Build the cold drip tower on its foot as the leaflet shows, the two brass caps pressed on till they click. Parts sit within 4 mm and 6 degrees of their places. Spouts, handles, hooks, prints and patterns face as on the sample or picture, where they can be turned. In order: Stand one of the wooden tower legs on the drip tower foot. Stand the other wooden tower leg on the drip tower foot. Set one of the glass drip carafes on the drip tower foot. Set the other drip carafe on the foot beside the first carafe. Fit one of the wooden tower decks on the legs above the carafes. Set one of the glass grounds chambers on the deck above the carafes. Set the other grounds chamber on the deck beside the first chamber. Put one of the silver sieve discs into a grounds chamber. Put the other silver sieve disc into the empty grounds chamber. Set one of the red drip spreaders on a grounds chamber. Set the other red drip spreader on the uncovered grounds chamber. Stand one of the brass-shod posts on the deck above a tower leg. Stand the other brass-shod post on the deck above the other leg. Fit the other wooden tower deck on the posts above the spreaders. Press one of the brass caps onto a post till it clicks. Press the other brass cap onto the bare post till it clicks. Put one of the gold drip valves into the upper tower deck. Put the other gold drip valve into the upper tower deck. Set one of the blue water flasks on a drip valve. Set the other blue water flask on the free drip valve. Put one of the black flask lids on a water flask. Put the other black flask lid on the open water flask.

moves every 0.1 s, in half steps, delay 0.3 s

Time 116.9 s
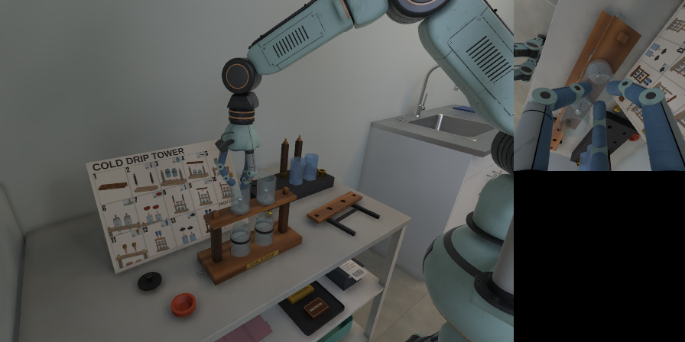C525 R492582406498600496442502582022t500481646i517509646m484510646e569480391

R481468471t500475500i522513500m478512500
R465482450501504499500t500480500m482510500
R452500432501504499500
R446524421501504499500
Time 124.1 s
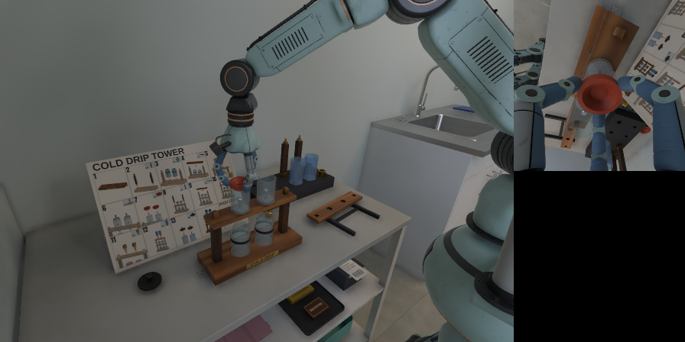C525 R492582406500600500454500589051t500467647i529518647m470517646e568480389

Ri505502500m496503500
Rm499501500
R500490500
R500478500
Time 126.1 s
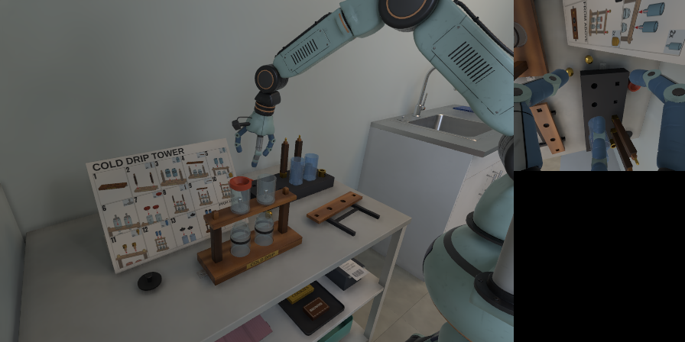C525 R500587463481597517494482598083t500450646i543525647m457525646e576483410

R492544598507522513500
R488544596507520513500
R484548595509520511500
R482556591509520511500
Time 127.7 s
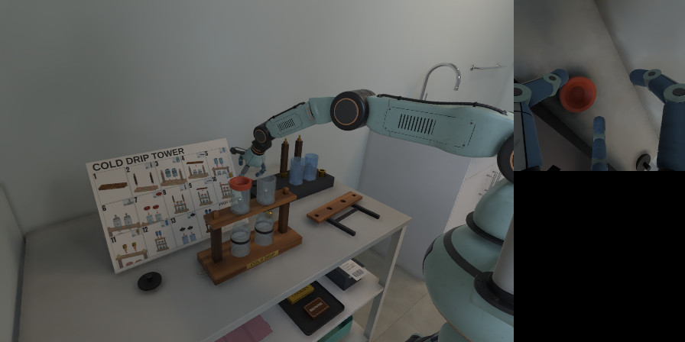C525 R493629521470585544547473584084t500449646i543525647m457525646e568542436

R500516500t500506500i495497500m505497500
R499522499t500512500i490494500m510494500
R499526499t500512500i490494500m510494500
R499526499t500504500i497498500m503498500
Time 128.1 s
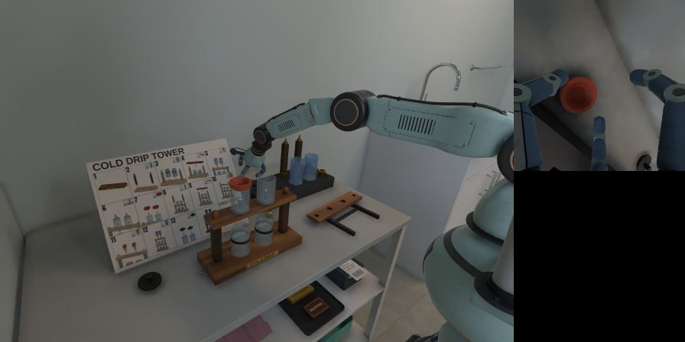C525 R493631521470585544547473584084t500449646i543525647m457525646e568542436

R499518501t500504499i494497499m506497499
R500512500t500508498i490494497m510494497
Rt500512497i485491496m515491496
hold
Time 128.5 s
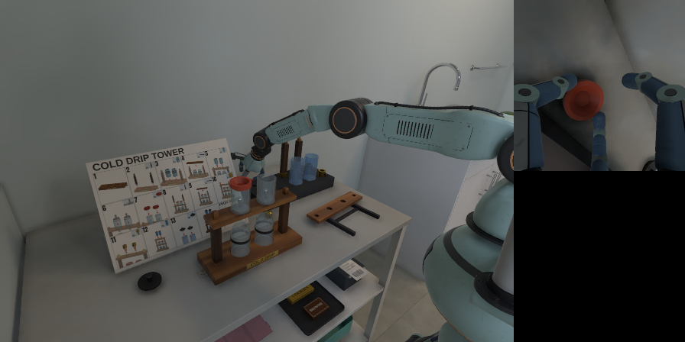C525 R493636520470585544547473584064t500460647i535520647m465520647e568548436

Rt500512498i492495498m512488497
Rt500512498m510486497
Rm509485497
R500496500t500510498i500500501m507486497
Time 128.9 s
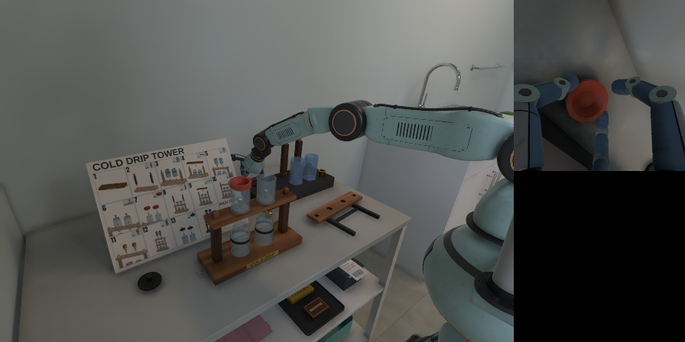C525 R492637520470585544547473584049t500463646i521512643m471522646e568549436

R500486500t500508498i504502501m504487497
R500470500t500506499i506504502m502489498
R501444496500494500500t500505499i507504502m501491499
R501422487500488500500t500504499m502492499
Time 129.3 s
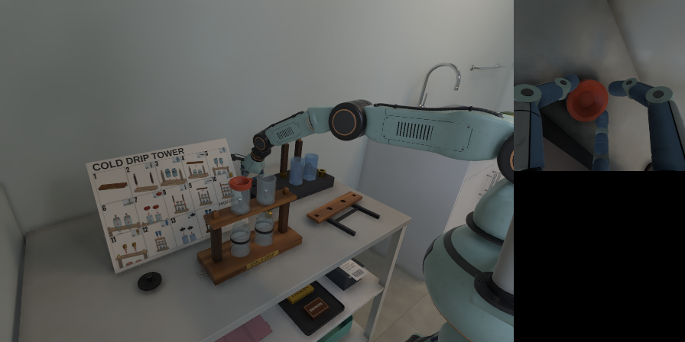C525 R493636520470585544547473584047t500463647i519511643m471521646e568549436

R504410470500482500500t500508498i499500500m507490497
R506414450499476499500t500512497i493496498m513487495
R506420431499472499500t500513497i492496497m514487495
R507434418499470499500
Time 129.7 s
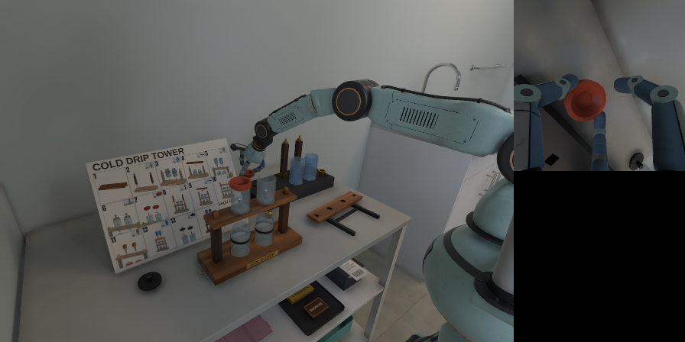C525 R492623519467584543542473587054t500462647i526515645m467520647e568536436

R508446408500470500500t500511497i498499499m511487496
R509454404499470501500t500509498i503501501m508487497
R511458402497470500500t500507498i506503502m504489498
R511458405499470499500t500506499i507504503m503491499
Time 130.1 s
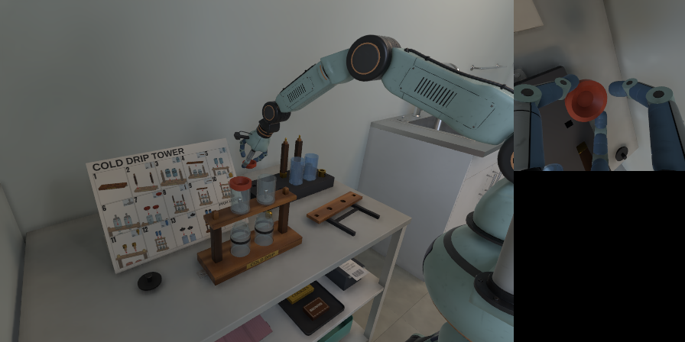C525 R494607503459584535523472593047t500463647i518511642m469521646e572510431

R512456404499470499500t500505499i506503502m503492499
R514454405499470499500t500508498i501500500m507490497
R514454405499470499500t500512497i494497498m513487495
R514452405499470499500i493496497m514487495
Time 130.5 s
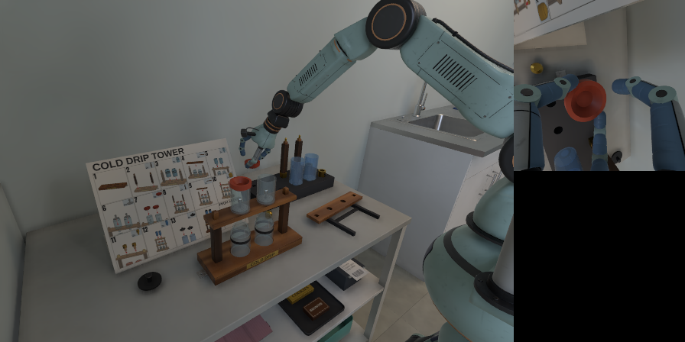C525 R497597482452584526502472596053t500462647i524514645m467520647e577492422

R515450406497470500500t500512497i494497498
R515450406497470500500i498499499m511487496
R514450408499470499500t500510498i502501501m507487497
R512450406499470499500t500508498i505503502m504489498
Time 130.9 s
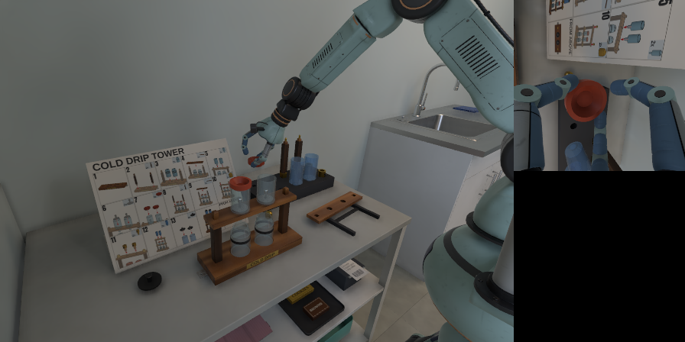C525 R500587461448584515481472594049t500463647i520511643m469520646e583478412

R512454404499468499500t500506498i506504502m503491498
R511462402499468499500t500506499i506503502m503492499
R511478408497470500500t500507499i502501501m506491498
R508494416497472500500t500511498i496498499m511488496
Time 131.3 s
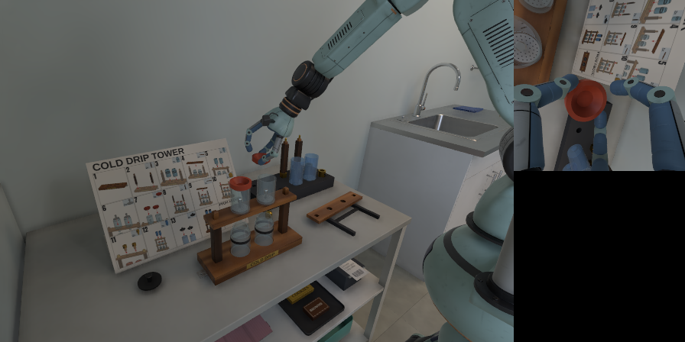C525 R503576440447584504461472588050t500462647i522512644m468520647e591468402

R504506440499480499500t500512497i493496497m514487495
R502512463499488499500
R501508482499492501500t500510497i498499499m511488496
Rt500508498i503502501m507489497
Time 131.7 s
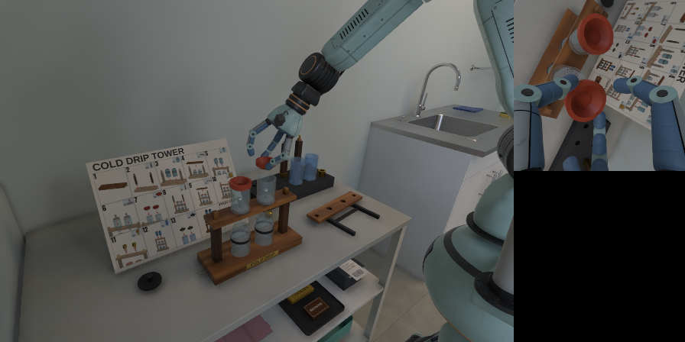C525 R506572421447585492444472578052t500463647i523513644m467520647e596462395

Rt500506498i506504502m503490498
Rt500505499i507504503m503492499
R500502500t500507498i503502501m505491498
R501510501499500499500t500510498i497498499m511489496
